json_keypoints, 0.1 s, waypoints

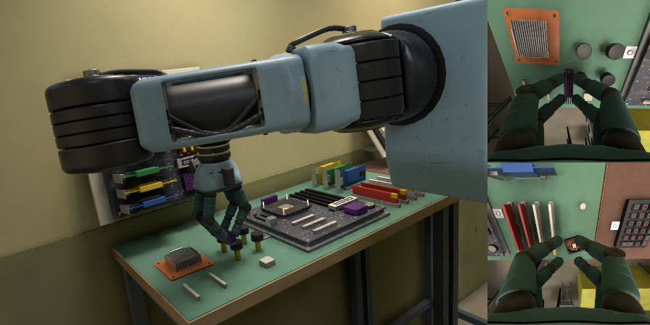R 385 -325 126, 0 0 -100, 0 -100 0, 16, tips 19 -16 131, 19 16 131, -19 16 131, -19 -17 131. L 381 253 72, -1 0 -100, 0 -100 0, 7, tips 19 12 130, 19 -12 131, -19 -12 131, -19 12 131. Base. Camera -227 592 350, 82 -54 -22, -57 -82 -11
{"right": {"points": [385.1, -324.6, 246.1, 385.1, -306.8, 126.0, 385.2, -342.9, 126.1], "thumb": [18.6, -16.0, 131.0], "index": [18.6, 16.3, 130.9], "middle": [-18.6, 16.3, 130.8], "ring": [-18.6, -16.5, 130.7]}, "left": {"points": [381.6, 253.1, 191.7, 380.8, 239.7, 71.6, 380.7, 267.1, 71.7], "thumb": [18.6, 11.6, 130.1], "index": [18.6, -12.0, 130.9], "middle": [-18.6, -12.0, 130.9], "ring": [-18.6, 11.8, 130.7]}, "base": [0.0, 0.0, 0.000]}

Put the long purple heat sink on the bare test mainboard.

{"right": {"points": [384.7, -325.2, 246.1, 384.6, -307.1, 126.1, 384.7, -343.2, 126.1], "thumb": [18.4, -16.3, 130.9], "index": [18.6, 17.0, 131.1], "middle": [-18.6, 16.0, 130.8], "ring": [-18.6, -16.0, 130.5]}, "left": {"points": [443.9, 149.0, 198.0, 443.7, 138.8, 78.0, 443.4, 158.8, 78.0], "thumb": [18.6, -7.3, 120.0], "index": [18.6, 18.3, 112.4], "middle": [-18.6, 17.3, 113.3], "ring": [-18.6, -17.4, 113.2]}, "base": [0.3, 0.1, 0.000]}
